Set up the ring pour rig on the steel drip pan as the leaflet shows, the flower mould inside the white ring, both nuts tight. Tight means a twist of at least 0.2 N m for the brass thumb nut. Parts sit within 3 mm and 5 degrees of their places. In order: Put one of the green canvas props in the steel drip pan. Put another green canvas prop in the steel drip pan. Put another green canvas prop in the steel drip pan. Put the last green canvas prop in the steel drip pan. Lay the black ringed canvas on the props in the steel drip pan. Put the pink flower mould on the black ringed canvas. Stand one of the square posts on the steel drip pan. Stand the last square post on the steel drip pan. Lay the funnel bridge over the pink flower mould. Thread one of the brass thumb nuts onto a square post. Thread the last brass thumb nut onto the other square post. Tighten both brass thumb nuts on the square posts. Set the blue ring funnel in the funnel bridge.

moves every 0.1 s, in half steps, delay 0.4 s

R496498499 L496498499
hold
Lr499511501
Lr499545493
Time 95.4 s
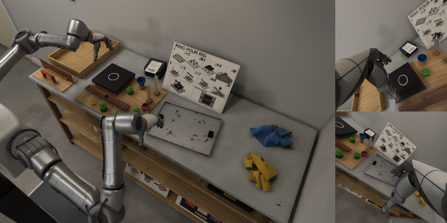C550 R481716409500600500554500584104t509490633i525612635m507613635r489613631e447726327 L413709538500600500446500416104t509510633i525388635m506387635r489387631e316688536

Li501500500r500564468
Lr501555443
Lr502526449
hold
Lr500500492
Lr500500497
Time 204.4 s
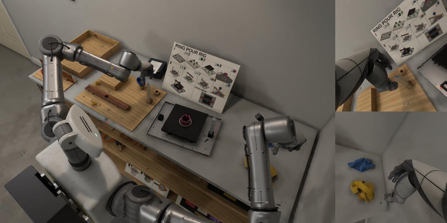C550 R608697378500600500592499540046t514520634i525582635m506582635r489543571e562687291 L474735511500600500446500416027t514479634i516420636m507453580r489457571e371667491

L498504499500500500500t501496500i500503500
L498498499i500504499e509494498
Lt500490498i501511497m500500497r500500498
Lt500499500i500502500m499500500r500500501
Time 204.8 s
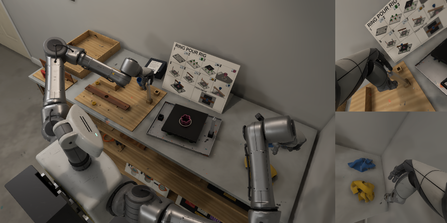C550 R608697379500600500592499540046t514520634i525582635m506582635r489543571e562687291 L474745511500600500446500416020t514475634i516425635m507453580r489457571e372672493

Lt501498501i500501501m500500501r500500501
Lt500500501i499499502
Lt501497500i500503500
Lt501495500i500505500
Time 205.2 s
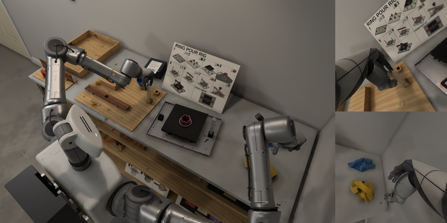C550 R608697378500600500592499540046t514520634i525582635m506582635r489543571e562687291 L474745511500600500446500416013t515471634i517430634m507453580r489457571e373671493

Lt501495500i501506500
hold
Lt500499500i500502500
Lt501486496i502514495m500500498r500500498
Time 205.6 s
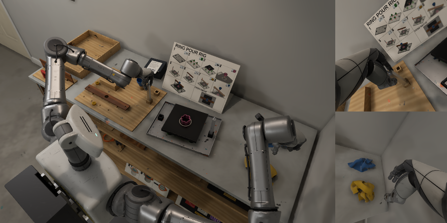C550 R608697379500600500592499540046t514520634i525582635m506582635r489543571e562687291 L474745511500600500446500416009t515468634i516432636m507453580r489457572e373671493

Lt503474489i505526488m500500496r500500497
Lt504466484i507533483r500500497
L496496499t504467484m500500496r500500497
L496484499t504466485m500500497r500500497
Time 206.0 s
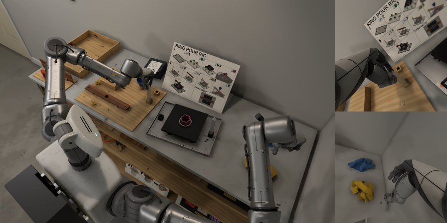C550 R608697379500600500592499540046t514520634i525582635m506582635r489543571e562687291 L474745511500600500446500416005t516465635i517435636m507453580r489457572e373671493

L498470499t504467485i507532483m500500497r500500497
L499456498t504467485m500500497r500500497
L496448499t504467485m500500497r500499497
L496454499t504467485m500500497r500499497
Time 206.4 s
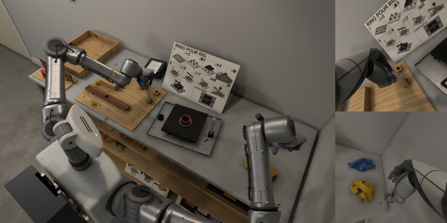C550 R608697379500600500592500540046t514520634i525582635m506582635r489543571e562687291 L474745511500600500446500416001t516463634i517437635m507453576r489456568e372671493

L498468499t504467485m500500497r500499497
L498482499t504467485m500500497
Lt504467485m500499497r500499498
Lt504467485
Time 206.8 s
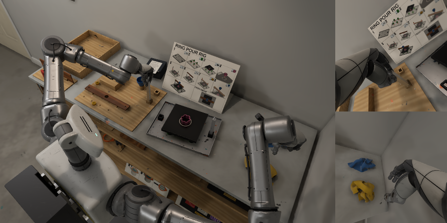C550 R608697379500600500592499540046t514520634i525582635m506582635r489543571e562687291 L474737511500600500446500416002t516463634i517437635m507453573r489456564e371668491

Lt504467485r500499499
Lt504467485r500499499
Lt504467485
L499498498t504467485
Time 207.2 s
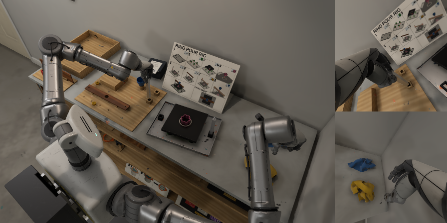C550 R608697379500600500592500540046t514520634i525582635m506582635r489543571e562687291 L474733511500600500446500416002t516463634i517437635m507453569r489455561e371666491

L506496485500498500500t504467485
L515494469500494500500t504467485e527488500
L528494446501490498500t504467485e547480497
L539494424501486498500t504467485
L544494411500484500500t504467485
L547494409500484500500t504467485
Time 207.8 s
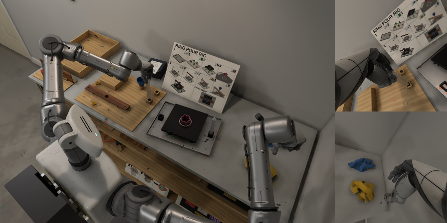C550 R608697379500600500592499540046t514520634i525582635m506582635r489543571e562687291 L475733510500600500446500416002t516463634i517437635m507452568r489454560e372666491

L546496413500486500500t504467485e590476484
L539500424498488499500t504467485e583478480
L522512452498492499500t504467485
L506520481t504467485
